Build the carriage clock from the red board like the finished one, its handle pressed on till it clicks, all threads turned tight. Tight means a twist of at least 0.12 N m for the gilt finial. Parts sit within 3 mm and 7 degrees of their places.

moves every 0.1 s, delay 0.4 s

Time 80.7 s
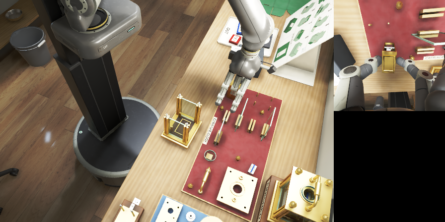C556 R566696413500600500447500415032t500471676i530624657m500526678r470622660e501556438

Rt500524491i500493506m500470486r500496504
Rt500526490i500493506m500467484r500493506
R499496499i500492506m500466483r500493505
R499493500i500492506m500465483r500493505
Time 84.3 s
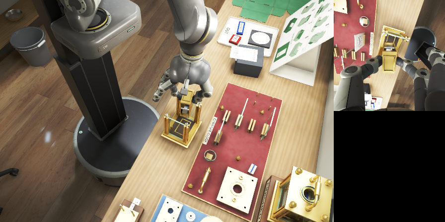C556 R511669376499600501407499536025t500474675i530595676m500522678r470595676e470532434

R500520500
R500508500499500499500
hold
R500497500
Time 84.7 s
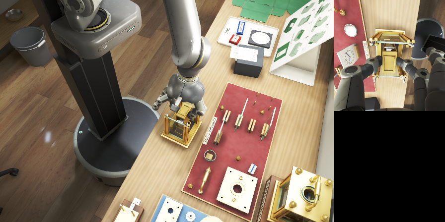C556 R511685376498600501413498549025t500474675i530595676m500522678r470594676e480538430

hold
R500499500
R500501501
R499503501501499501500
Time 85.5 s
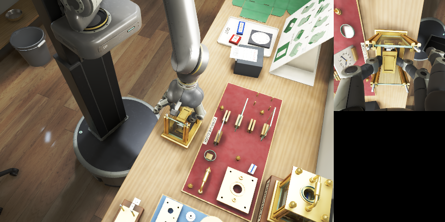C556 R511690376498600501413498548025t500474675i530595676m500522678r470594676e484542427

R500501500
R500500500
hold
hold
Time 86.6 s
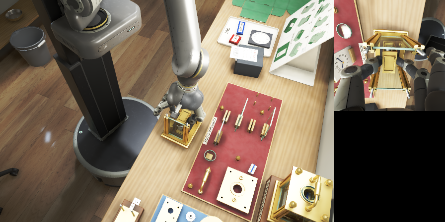C556 R511693376498600501412498548029t500472675i530595676m500524678r470594676e485543426

Rt500496500i500520488m500505499r500520488
Ri500516489r500516489
Ri500511492r500514489
Ri500510492r500510492
Rr500507495
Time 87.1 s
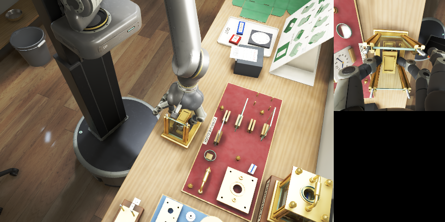C556 R511693376498600501412498548042t500466676i530607670m500532678r470606671e485543426

R500495500r500504497
R500487500i500502498
R499482500
R499483500r500502498
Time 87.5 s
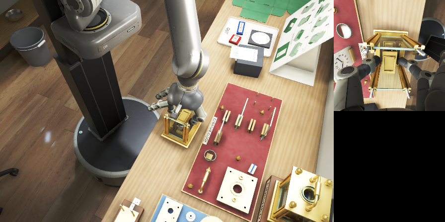C556 R511693376498600501412498548043t500466676i530622660m500532678r470622659e485543426

R500488500
hold
hold
hold
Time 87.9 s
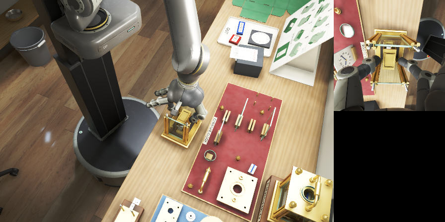C556 R510687376498600501412498548043t500466676i530624657m500532678r470622660e482540429

Rt500497502m500503502
Rt500483506m500517505
Rt500462506m500537505
Rt500450500m500549500
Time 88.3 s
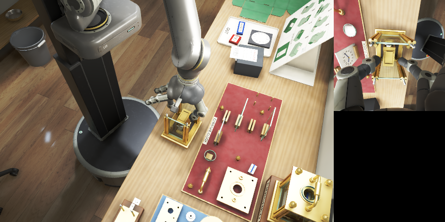C556 R510685376498600501412498548043t500466676i530624657m500532678r470623659e481539429

Rm500542495
Rt500475495
Rt500485495m500511497
Rm500504499
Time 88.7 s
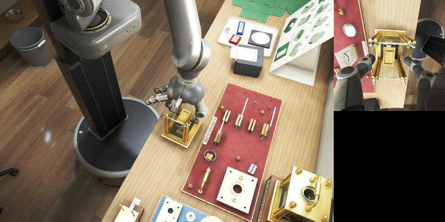C556 R510685376498600501412498548089t500444682i530624657m500557683r470623659e481539429

Rt500495498
R500497500t500506499m500491500r500502498
R501491499t500511499m500488500
R504487497t500511499m500489499
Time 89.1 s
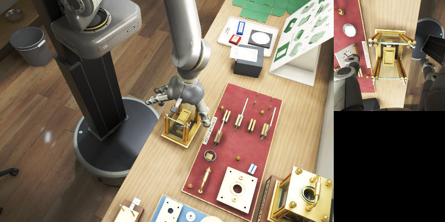C556 R510685376498600501412498548152t500410677i530624657m500591678r470623659e481539429

R508485495t500509499m500490499
R513486491499500501500t500508500m500489500
R519488486499499502500t500507500m500488500
R523492484499499503500t500507500m500487500
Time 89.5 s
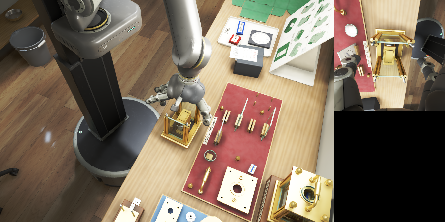C556 R511682375498600501412498548141t500417677i530624657m500581679r470622660e480539430

R526496482499499503500t500506500m500488500
R527499482499499503500t500507499m500488500
R527502481498499503500t500507499m500487500
R527503481498498503500t500508500m500488500
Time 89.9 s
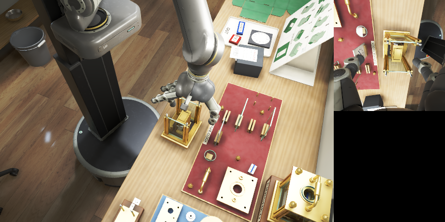C556 R519676370495600500412496548116t500427676i530624657m500566678r470622660e483540431

R527504482498498503500t500509500m500488494
R526505482498499503500t500510500m500488489
R526506482498499503500t500510500m500487483
R526507481498498503500t500510500m500489487
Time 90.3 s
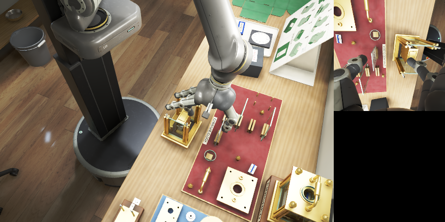C556 R531677361490599498411492546093t500434676i530624657m500551678r470622660e493549428

R526508481498498503500t500510500m500489493
R526508482498499503500t500512493m500497498
R526509482498499502500t500512488m500495499
R526510482498498502500t500512484m500497500
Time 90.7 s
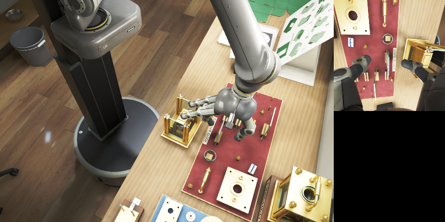C556 R543679353484599495411488544066t500445676i530624657m500534662r470622660e502561424

R525512482498498503500t500512487
R525514483498499503500t500509492
R524515483498499502500t500507497
R521517485498499501500t500495505i500499501m500497499
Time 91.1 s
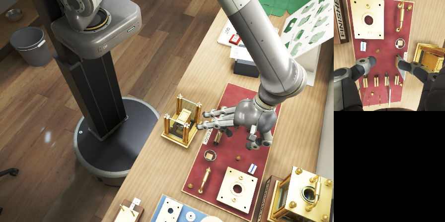C556 R554683345480598493411485543045t500460666i530624657m500528660r470622660e510575418

R518520487498499501500t500500503i500495505m500489495r500499500
R514520491t500501500i500501500m500501500r500503497
R509519493499499500500t500509496i500499500m500497499r500503497
R505515496t500514493i500498502m500492496r500502498
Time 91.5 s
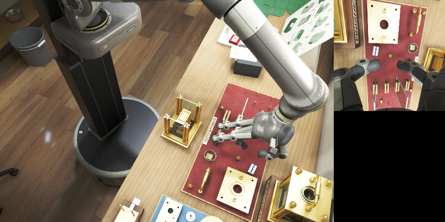C556 R565690338475596490411481542035t500468658i530624657m500527660r470622660e514594410

R502512498t500502499i500502498m500504501r500505496
R502507500
R501503500r500505496
Rr500505496
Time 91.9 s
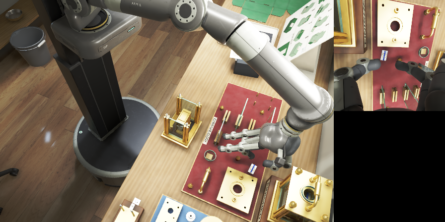C556 R569697335474596488411481541029t500470658i530622660m500523659r470620661e514606406

Rr500503497
hold
R500502501r500502498
R499506501
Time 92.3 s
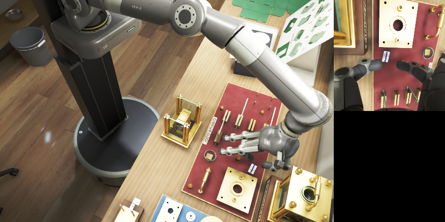C556 R569700334474596488411481541032t500471658i530622659m500527660r470623658e514610404

R499511500
R500516500
R500519500
R500519500r500503497
R500517500
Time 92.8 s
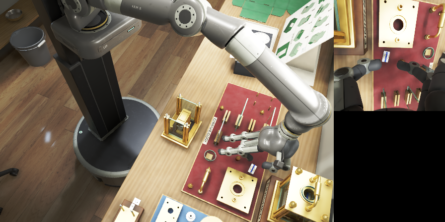C556 R569701335475596488411481541033t500471658i530622659m500527660r470622659e514610405

R500514499
R500509499
R500504500
R500502500
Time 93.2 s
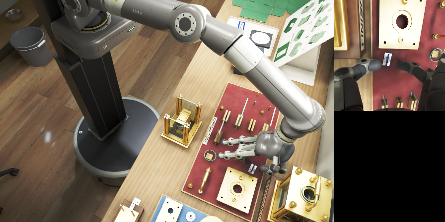C556 R569710335474596488411481541033t500470658i530622659m500527660r470623659e514617403

hold
hold
Rt500503501m500496500r500502498
Rt500504501
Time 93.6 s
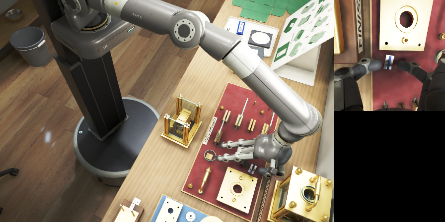C556 R569713334475596488411482541033t500471657i530622659m500527660r470622659e513619403

Rm500495501
Rt500503500m500496500r500503497
Rt500503500m500495500
Rm500495500
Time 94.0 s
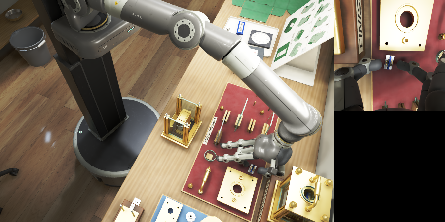C556 R570713334475596488411482541028t500473657i530622659m500525660r470621660e513619403

Rt500503500m500495500
Rt500503500m500495500
Rt500503501m500495500
Rt500499501m500499500
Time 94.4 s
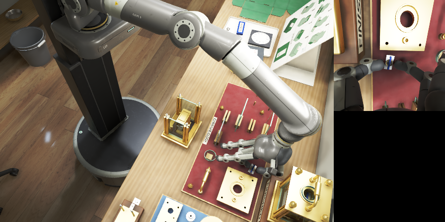C556 R569713334475596488411482541021t500476657i530622659m500520660r470621661e513620402

Rt500500499i500501499m500497498r500503497
Rt500502498i500498502m500494496r500499500
Rt500503498i500493505m500493496r500495504
R500499500i500491507m500494497r500493505
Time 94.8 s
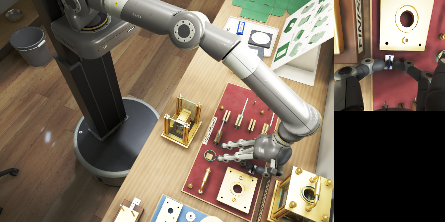C556 R569713334475596488411482541014t500479658i530622659m500516661r470621661e513620402

R500497500t500505499i500492506m500493497r500495504
R500495500t500504499i500496503m500494498r500497502
R500493500t500503499m500496499
R500491500t500502499i500503498m500497499r500502498
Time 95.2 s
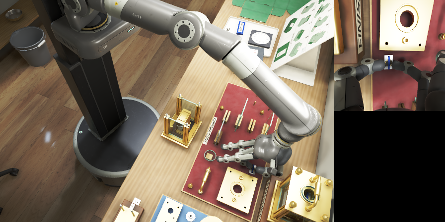C556 R569714334475596488411481541013t500479657i530614666m500515660r470613667e513620402

R499490500i500504497
R499489500i500504497r500500499
R500488500t500503499i500504497m500496498r500498501
R500490500r500496502
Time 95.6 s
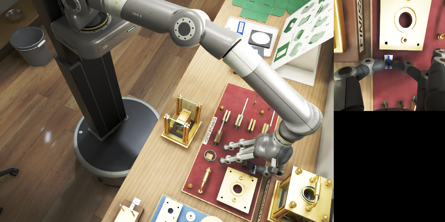C556 R569711334475596488411481541013t500479658i530609669m500515660r470610669e514617403

R500493500
R500496501
hold
hold
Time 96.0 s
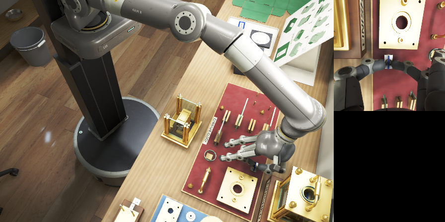C556 R569706334475596488411482541013t500479658i530611668m500515660r470609669e514613404

hold
R499489500
R498475500
R495461504500500499500
R490455508500501499500
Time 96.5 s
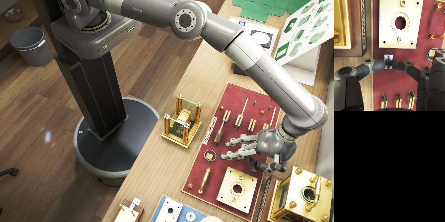C556 R569705335475596488411481541013t500479658i530612667m500515660r470606670e514613404

R483456512500502499500
R476461516500502498500t500504498i500501499m500495498r500498501
R470467521500502498500i500499500m500494498r500495503e486440527
R465472525499502499500t500505498i500498501m500493497r500493504e482444528
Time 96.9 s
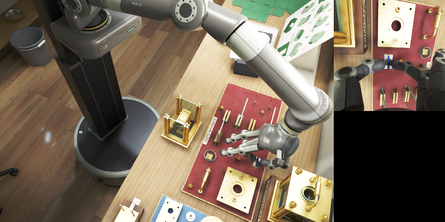C556 R568696335475596488411482541013t500479658i530612667m500515660r470606670e514603407

R461479527499502499500t500506497i500499500m500492496r500493504
R459484529500502499500r500493503
R457488530500502499500i500503498r500495502
R456491530500502499500
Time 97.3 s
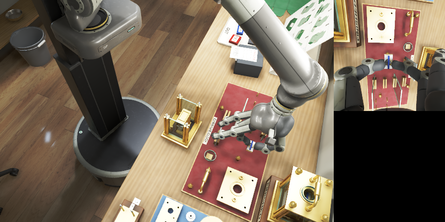C556 R557677343479597488411486544012t500479658i530609670m500515661r470604672e508571422

R456496530500502498500r500498501
R457500530499502498500
R458507530499502499500
R460514529500502499500
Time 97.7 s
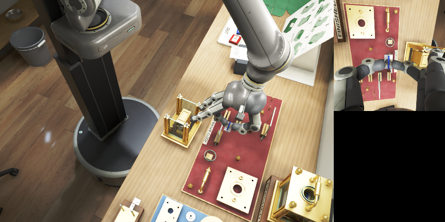C556 R538670357482598487412490546012t500479658i530604673m500515661r470596675e497551434

R467524523t500505497i500503498m500493496
R477532515500501500500m500492496
R487531509m500493496
R495524504m500492496
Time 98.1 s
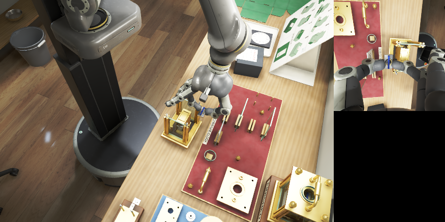C556 R519672370486598487413494549012t500479658i530605672m500515661r470595676e485540442

R499514501
hold
R500500500
Rt500504498m500495497
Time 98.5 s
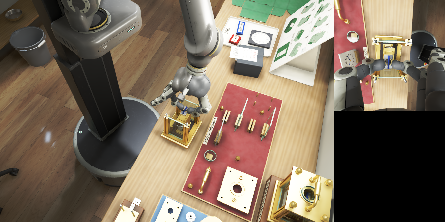C556 R511683376486598486413494549012t500479658i530605672m500515661r470595676e487541442

Rt500503498i500506496m500496498r500505498
R500501500501501500500i500508495r500508496
R500504501i500508494r500509496
R500505501i500506495r500507496
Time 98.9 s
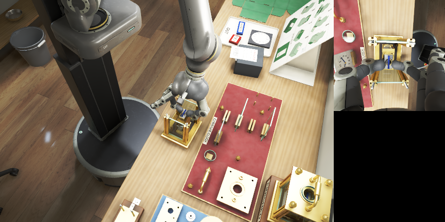C556 R510687376486598487413494550012t500479658i530605672m500515661r470595676e489543441

R500505500
R500504500i500498501r500503498
R500503500i500495503r500503499
hold
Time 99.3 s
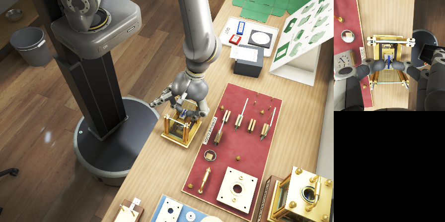C556 R510688377486598488414494550012t500479658i530611668m500515661r470602672e490544440

R500501500i500496502m500495498
Rt500504498i500496502r500498501
Ri500494503m500494497r500497502
Rt500505498i500493504m500493497r500496502
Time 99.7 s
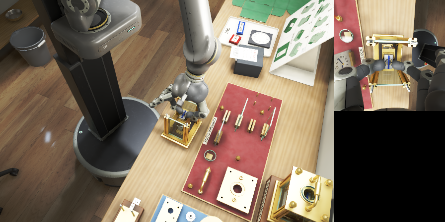C556 R510689377486598488414494550012t500479658i530609668m500515661r470607670e491545440

R500499500t500505497i500494504m500492496r500494503
R500497500i500494503
R500495500499500501500i500495503r500495503
R500494500498501501500i500496502r500494503e498498506
R500496501497501501500i500497501e499499506
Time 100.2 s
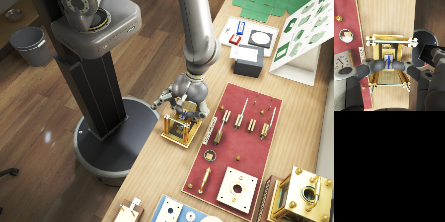C556 R511689377486598488414494550012t500479658i530602673m500515661r470604672e491545440

R500498500
R500499500499500501500
R500500500
hold
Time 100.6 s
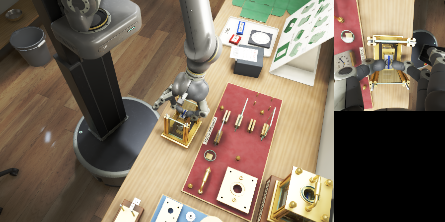C556 R511687377485598486414494551012t500479658i530596676m500515661r470597675e490544442

hold
R500500499497500502500
R500501500495500503500e511508519
R500501501494499504500
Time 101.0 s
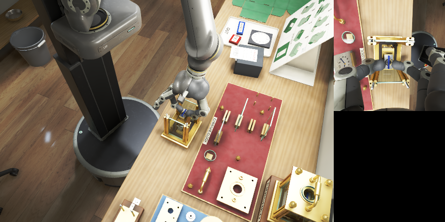C556 R511687377483597484414494551012t500479658i530595676m500515661r470596676e490544443

R499500500494499504500e513512523
R500500499494500504500
R500501500494500504500e511513522
R500502500e509511516
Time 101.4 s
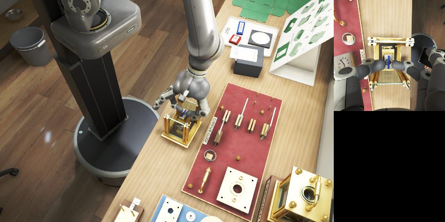C556 R510687376480596480414493551012t500479658i530595676m500515661r470596676e494547449

R500503500e506508509
R499504500e505506505
R499504500e505505504
R500504500e504505504
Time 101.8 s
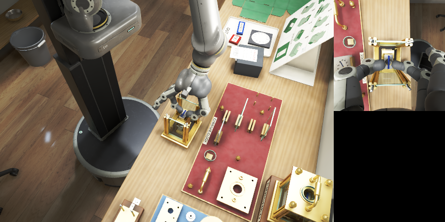C556 R510688376476593472415493551012t500479658i530595676m500515661r470596676e498551456

R500503500e504505504
hold
R500502500
hold
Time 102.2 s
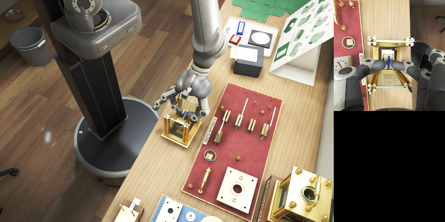C556 R510689376475593471415493552012t500479658i530595676m500515661r470596676e501555460

hold
R500501500
R500500501
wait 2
R500501500
hold
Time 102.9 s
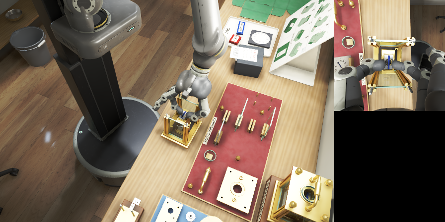C556 R510689376475593471415493551012t500479657i530595676m500515660r470596676e501555460

R500502500
hold
hold
R500501500
R500500500
hold
hold
R500501500
R500502500
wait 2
Rt500503499m500496498
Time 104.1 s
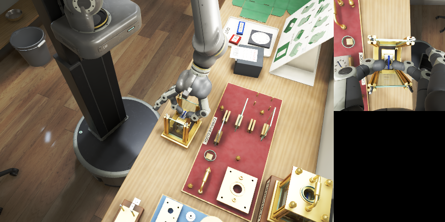C556 R510690376475593471415493551012t500479657i530595676m500515660r470596676e501555460

Rt500500501m500499500
Rt500498500m500501500
Rt500497500m500503500
Rt500495500m500505500
Rt500491500i500509496m500510500r500508496
Rt500489501i500516491r500517491
Rt500489502i500517491r500519489
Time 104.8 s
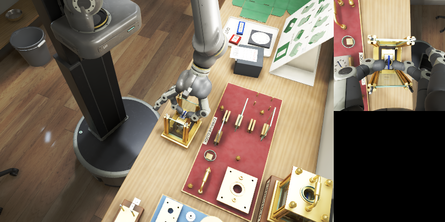C556 R511690376475593471415493551013t500479657i530595676m500515660r470596676e501555460

Rt500497501i500516490r500515490
Rt500502501i500513491r500509493
Ri500511491r500509492
Rt500503500i500508493r500508493
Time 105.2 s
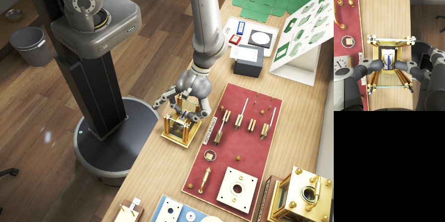C556 R510690376475593471415493551030t500471657i530605671m500524660r470607671e502556460

hold
Ri500503498
R500497500
R500491500
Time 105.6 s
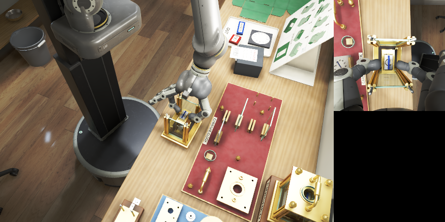C556 R511690376475593471415493551032t500471658i530621660m500526660r470620661e502556460

R500488500
R500489500
R500492500
hold
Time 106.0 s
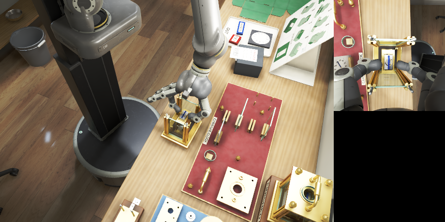C556 R511690376475593471415493551031t500472658i530625656m500526660r470624657e501555461

hold
hold
hold
Rt500493508m500508507
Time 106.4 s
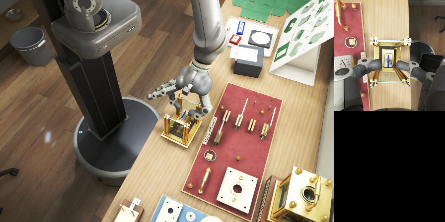C556 R511685376475593471414493551031t500472658i530625657m500526660r470624657e499553462

Rt500476517m500527517
Rt500453520m500550519
Rt500447512m500555510
hold
Rt500474497m500519497
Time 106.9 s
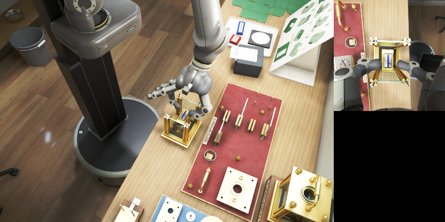C556 R511685376475593471415493551038t500469662i530625657m500530664r470624657e499553462

Rt500488497
hold
R500499500500499500500t500503499m500496500
R500492500500496500500t500511499m500488500
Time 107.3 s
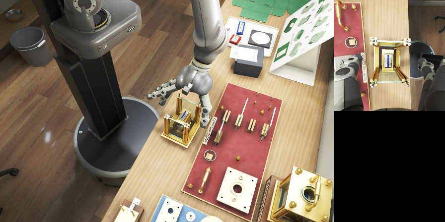C556 R511685376475593471415493551148t500416678i530625657m500587679r470624657e499553462

R500485499501492500500t500511500m500488500
R501481500502485499500t500511500m500489500
R502481499503478499500t500508500m500489500
R503482499503472500500t500507500m500489500
